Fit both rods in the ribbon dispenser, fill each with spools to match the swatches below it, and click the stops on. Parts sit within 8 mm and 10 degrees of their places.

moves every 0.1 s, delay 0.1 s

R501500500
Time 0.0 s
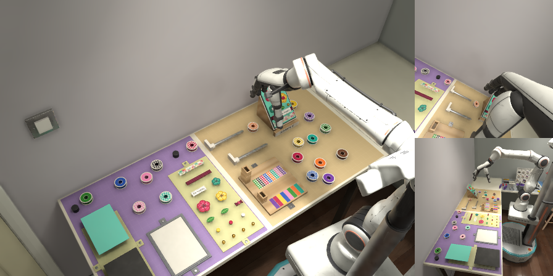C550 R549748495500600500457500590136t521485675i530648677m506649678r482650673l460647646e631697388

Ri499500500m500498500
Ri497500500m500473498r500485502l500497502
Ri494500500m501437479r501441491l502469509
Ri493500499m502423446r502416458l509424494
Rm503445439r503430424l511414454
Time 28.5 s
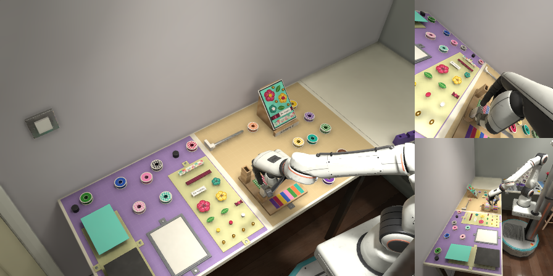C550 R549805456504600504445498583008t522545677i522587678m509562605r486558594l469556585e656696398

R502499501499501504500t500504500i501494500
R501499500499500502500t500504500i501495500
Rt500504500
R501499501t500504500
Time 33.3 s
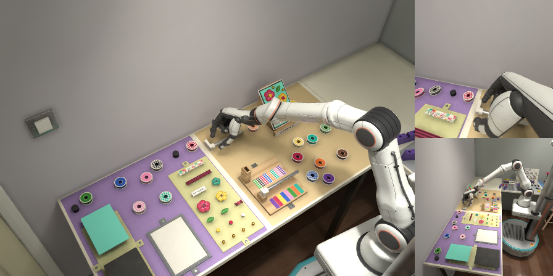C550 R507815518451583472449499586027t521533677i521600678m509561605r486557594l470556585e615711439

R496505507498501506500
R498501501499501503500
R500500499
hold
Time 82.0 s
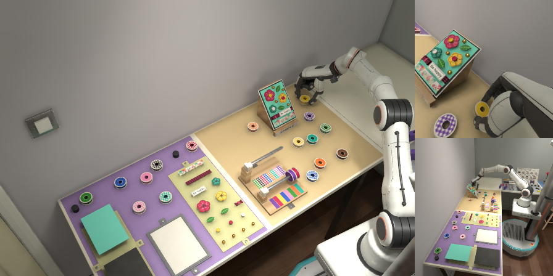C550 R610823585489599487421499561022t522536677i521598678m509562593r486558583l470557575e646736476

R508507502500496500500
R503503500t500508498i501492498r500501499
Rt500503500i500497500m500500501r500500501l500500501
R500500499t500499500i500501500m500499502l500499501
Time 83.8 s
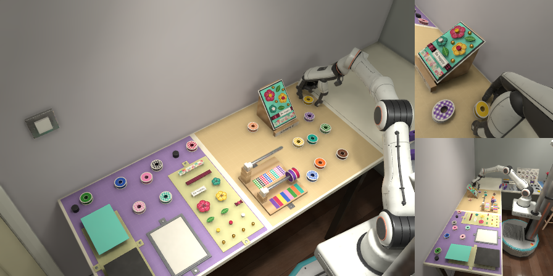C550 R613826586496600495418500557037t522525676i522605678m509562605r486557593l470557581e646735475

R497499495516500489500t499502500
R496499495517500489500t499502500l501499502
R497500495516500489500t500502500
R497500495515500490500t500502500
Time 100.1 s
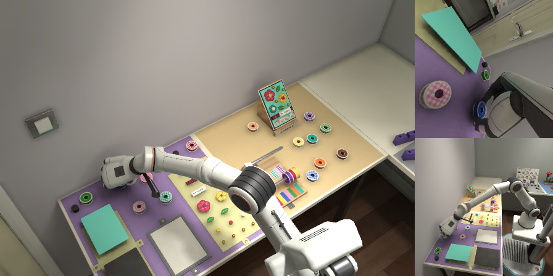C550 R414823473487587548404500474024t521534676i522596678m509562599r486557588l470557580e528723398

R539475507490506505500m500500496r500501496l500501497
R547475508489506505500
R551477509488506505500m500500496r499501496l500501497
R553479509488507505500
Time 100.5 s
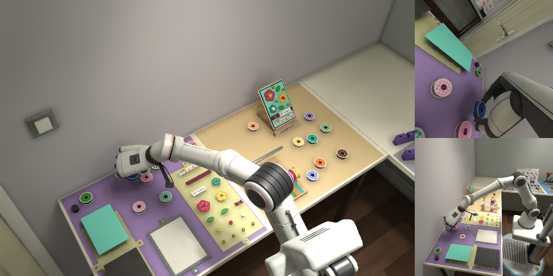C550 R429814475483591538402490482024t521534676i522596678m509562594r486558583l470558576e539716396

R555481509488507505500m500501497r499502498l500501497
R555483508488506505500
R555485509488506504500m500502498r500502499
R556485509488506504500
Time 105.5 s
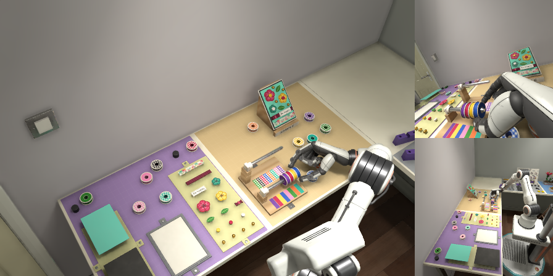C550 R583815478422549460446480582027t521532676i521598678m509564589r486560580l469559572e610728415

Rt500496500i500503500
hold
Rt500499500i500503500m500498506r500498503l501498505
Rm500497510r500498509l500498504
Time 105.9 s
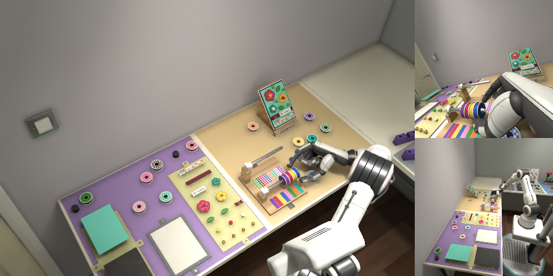C550 R583815478422549460446480582032t521529676i521601678m509564589r486560580l469559572e609728415

R504497502i500502500m500498512r500498507l501497508
R510495505m500500509l500499505
R516492508m500501506r500500503
R517490510501499500500l500500502
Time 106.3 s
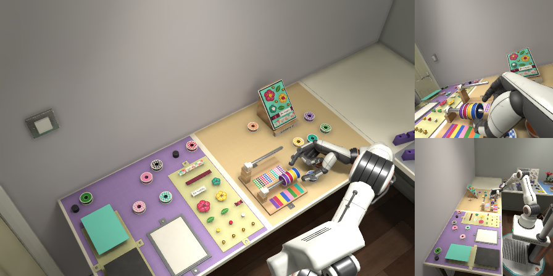C550 R586814480422549460446480582032t521529676i521604678m509561602r486557588l469556580e610729415

R509485511505497498500m500500502r500500503l501500502
R497480511509496496500r500500503l501500502
R482476510511494495500r500500503l501500502
R472475509512493494500r500500503l500500502
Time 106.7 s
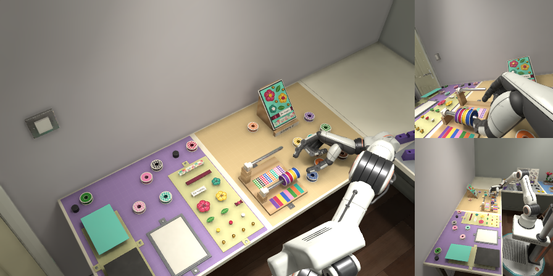C550 R588807485426555462441475577032t521529676i521604678m509561605r486557592l470556583e610729415

R464475508512493494500l500499502
R458476506513493494500
R452480503513493494500
R447481502513494494500
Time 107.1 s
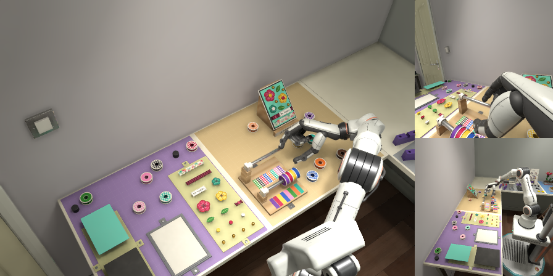C550 R572798489437569465430468564032t521529676i521604678m509561605r486557594l469555585e600722412

R446485500513494494500
R445488498513494495500
R443492497513494495500
R444495496513494494500
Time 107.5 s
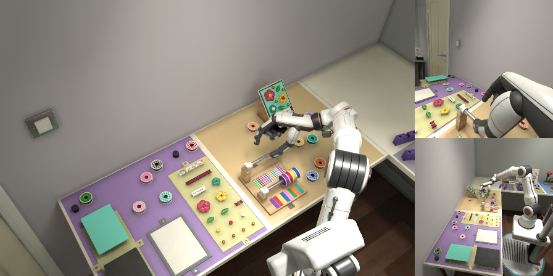C550 R549793490447580474421464550032t521529676i521604678m509561605r486557594l469555585e587714406

R444498495513494494500
R443501494513493495500
R444504493513493495500
R445507492513494495500
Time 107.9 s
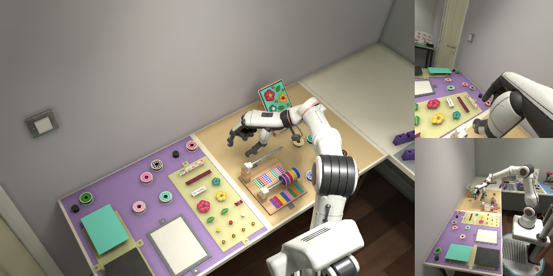C550 R525794489457589484413464534032t521529676i521604678m509561605r486557594l469555585e578710400

R446508492513494495500
R445510492513494495500
R446511491513494495500
R446512490514494495500
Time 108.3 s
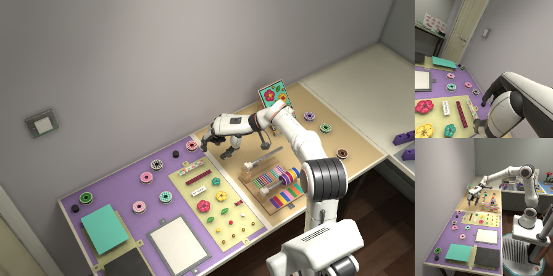C550 R501798487467594497407468518032t521529676i521604678m509561605r486557594l469555585e570708396

R447513490514494495500
R447514490513494495500
R447515491513493495500
R447515490514493495500
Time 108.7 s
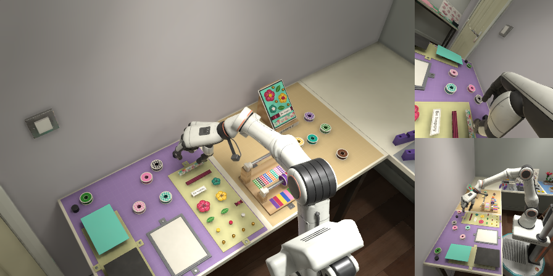C550 R478804484475596512403475503032t521529676i521604678m509561605r486557594l469555585e562708394

R448516490514493495500
R448516490514493495500
R451515490513493495500
R455514490513493495500
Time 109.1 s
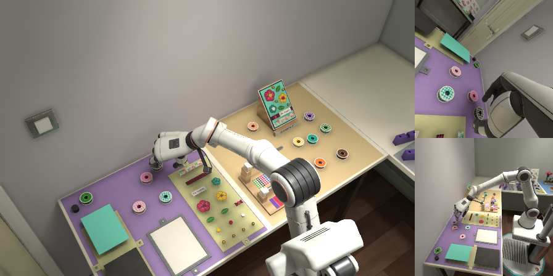C550 R456811481482594528402485488032t521529676i521604678m509561605r486557594l469555585e553710395

R462512492514494495500
R469511493513493496500
R480507495511494497500
R489504497508496498500
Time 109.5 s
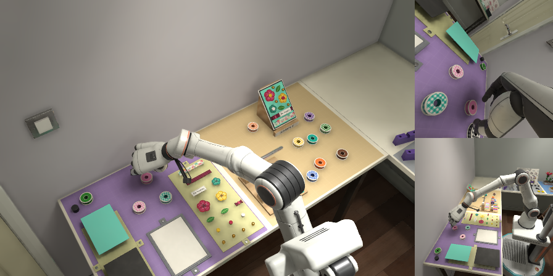C550 R440816479487589544403497476032t521529676i521604678m509561605r486557594l469555585e544713395

R496501499504498499500
hold
hold
hold
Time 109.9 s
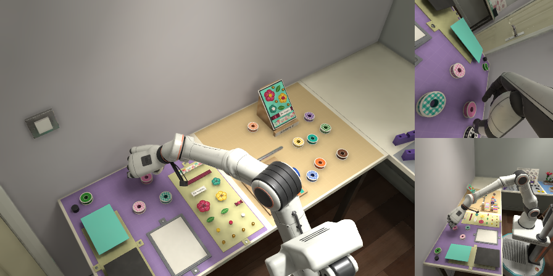C550 R438817479487587548404500474032t521529676i521604678m509561605r486557594l469555585e542714395

hold
hold
R503499500
R504499500
hold
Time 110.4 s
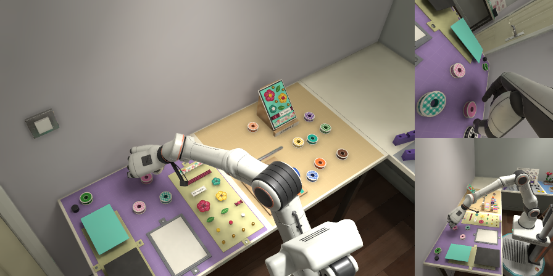C550 R438817479487587548404500474032t521529676i521604678m509561605r486557594l469555585e542714395

hold
R501506499
R501513498
R501517498
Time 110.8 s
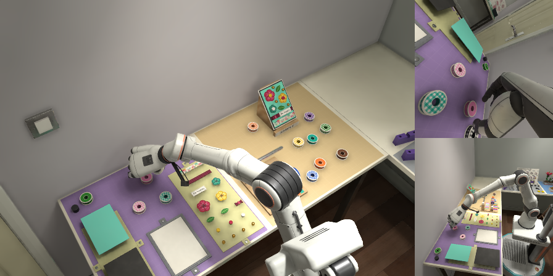C550 R439818479487587548404500474032t521529676i521604678m509561605r486557594l469555585e542714395

R501515499t500502500i500497500
R502513499t500505500i500494500
R501509499
R501503500t500504500i500494500
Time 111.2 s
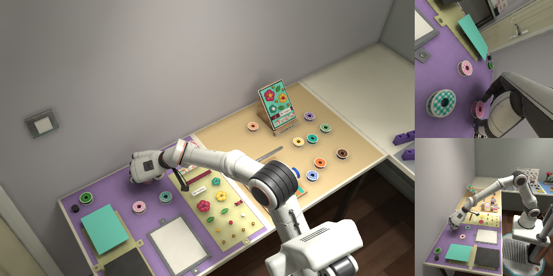C550 R439825479487587548404500474029t521531676i522601678m509561605r486557594l469555585e540716397

Rt500504500i500494500
Rt500501500i500496499l501500499
Rt501505499i501494498m500500497r500500497l501501497
R501498499t501510498i501491497m500500495r500500496l501501496
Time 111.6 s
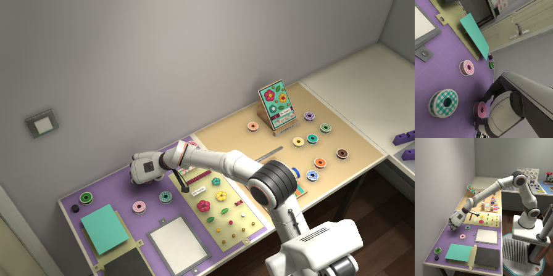C550 R439826479487587548404500474025t521534677i521598679m509561605r486557594l470555585e540716397

R501493499r500500496
R503487500t501510498i501491498m500500495r500500496l501501496
R513481502496503502500m500500496r499500496
R526478504491505504500m500500496r499500496l500501497
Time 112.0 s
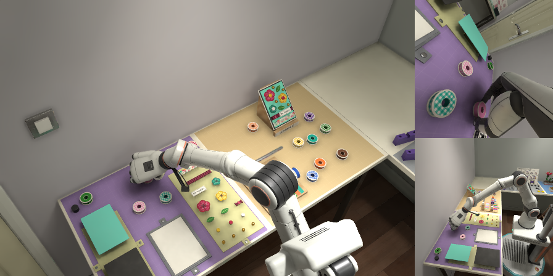C550 R439824479487587548404500474023t521534676i522597678m509562599r486557589l470556580e540715396

R538476507488506506500m500500496r500501496l500501497
R546476508487507506500m500500496r500501496l500501497
R550477508487507506500m500500496r500501496l500501497
R553478508487507506500m500501496r500501496l500501497
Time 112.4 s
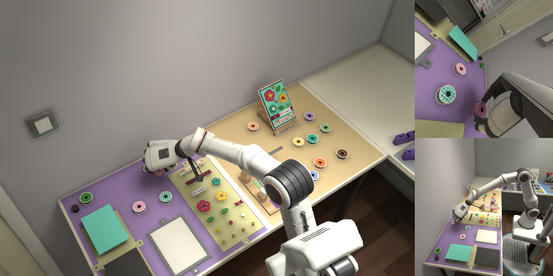C550 R453814480483592536402489483023t522535676i522597678m509562594r486558584l470558576e550711394

R554479508487507506500
R553480508487507505500m500502498r499502498l500501498
R554481508486507505500
R555482508486507505500
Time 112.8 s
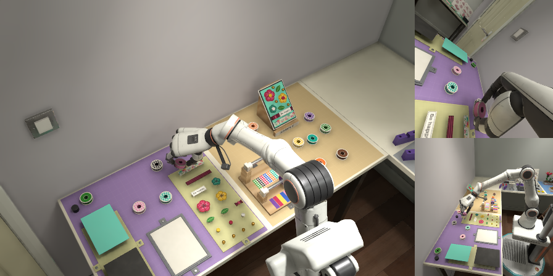C550 R475805483477595521403477496024t522534676i522597678m509563590r486559580l469559573e561707391

R555483508486507505500t500510498r500502499
R555484508486507505500
R556485508486507505500
R556486507486507505500
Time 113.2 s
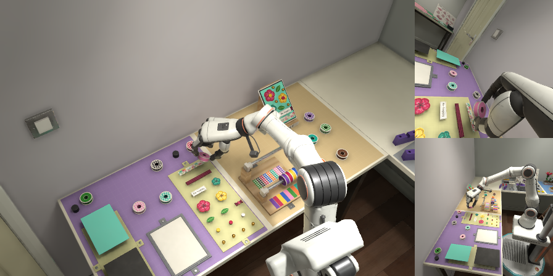C550 R498798485469595505406468512024t521535676i522597678m509564589r486561579l469560572e568706391

R557487507486507505500
R556489506487507505500
R556491506487507506500
R556492506486507506500
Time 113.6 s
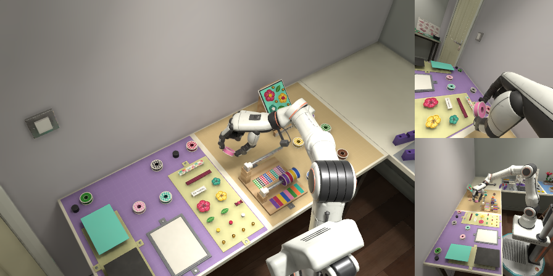C550 R522792487460591492411464528024t521535676i522597678m509564589r486561579l469560572e575707394

R558495505486507505500
R557497505486506505500
R557501504486506506500
R557505504487506506500
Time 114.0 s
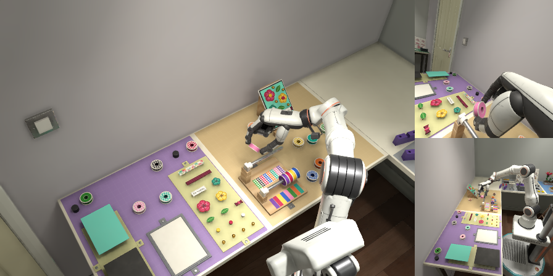C550 R545789489450584480419462545024t521535676i522597678m509564589r486561579l469560572e583710400

R557510503487507506500
R556515503486507506500
R553522501486506506500
R549528499487506505500
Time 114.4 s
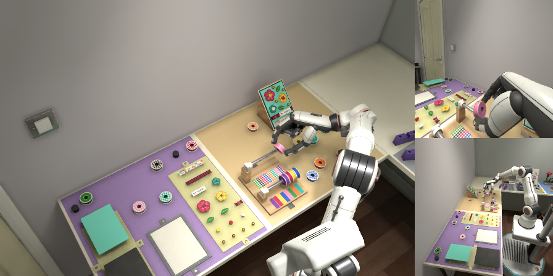C550 R569792490439573470428465560024t521535676i522597678m509564589r486561579l469560572e595717408

R544533496487507505500
R537535492487507506500
R525535488487507506500
R515533485488506505500
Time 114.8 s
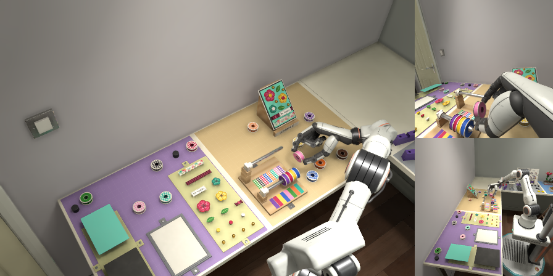C550 R588804488429561464438471573024t521535676i522597678m509564589r486561579l469560572e608728415

R506525486490505504500
R500515490493504503500
R498507494
R499502497499500500500
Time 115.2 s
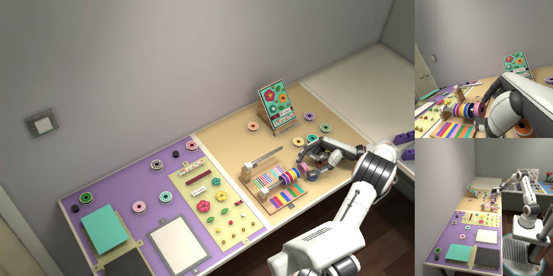C550 R591815483422549462446478582024t521535676i522597678m509564589r486561579l469560572e613732417

hold
hold
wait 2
R498499499
R497499499
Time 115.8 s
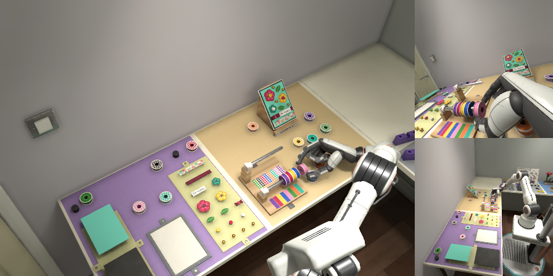C550 R591816483422549461447479582024t521535676i522597678m509564589r486561579l469560572e614733417

hold
hold
hold
R497498498500499499500
R493498496
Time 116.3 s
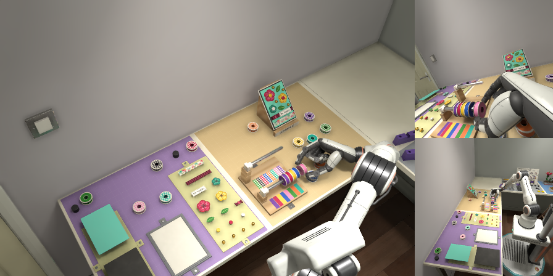C550 R590816483422549461447479582024t521535676i522597678m509564589r486561579l469560572e613732417

R490498494501499500500
R490499493t500507499i501493499
R489499492t500502500i500498500
R488499491t500499500i500501500
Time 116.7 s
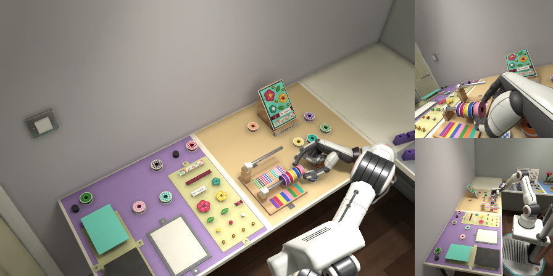C550 R587815481423550461445479581024t521535676i522597678m509564589r486561579l469560572e611730416

R490499493t500499500i500501500
R493499495t500498500i500502500
Rt500498500i500502500
Rt500497500i500503500
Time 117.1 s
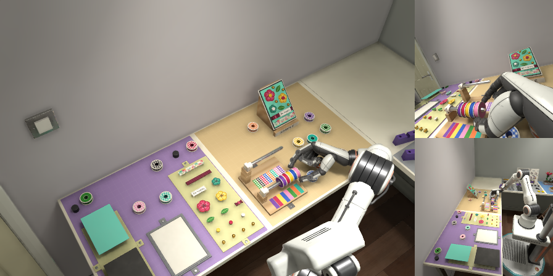C550 R583815478422549461445479581027t521533677i522599678m509564589r486561579l469560572e610728415

Ri500503500m500499505r500499502l500499502
Rt500498500m500498510r500497509l501497507
R500499500i500502500m500497511r500498506l501498505
R504497502m499500509r500496506l501498508
